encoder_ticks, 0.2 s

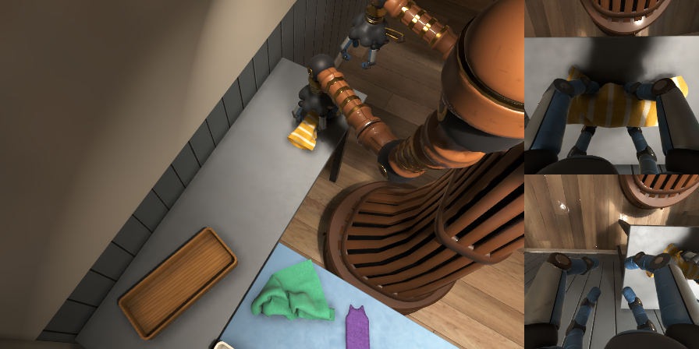R joints 2 -15 13 113 5 -94 -59, 434 -354 138, 9 0 -100, 71 70 6, 70, tips 0 -45 179, 45 0 179, 0 45 179, -45 0 179. L joints -71 12 37 73 -7 -82 -12, 477 -104 31, 0 0 -100, -68 73 0, 72, tips 0 45 180, 45 2 179, -2 -46 180, -47 -3 180. Torso joints 642. Base. Camera 165 658 1347, 26 -32 -91, -86 -50 -6
2070,1881,2200,3337,2101,980,1379,70,0,-45,179,45,0,179,0,45,179,-45,0,179,1245,2184,2473,2879,1964,1109,1906,72,0,45,180,45,2,179,-2,-46,180,-47,-3,180,642,0,0,2048

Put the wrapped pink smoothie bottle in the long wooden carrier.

2070,1881,2200,3337,2101,980,1379,70,0,-45,179,45,0,178,0,45,179,-44,0,179,1245,2184,2473,2878,1964,1110,1905,52,0,31,175,27,0,173,0,-26,173,-26,0,173,642,0,0,2048
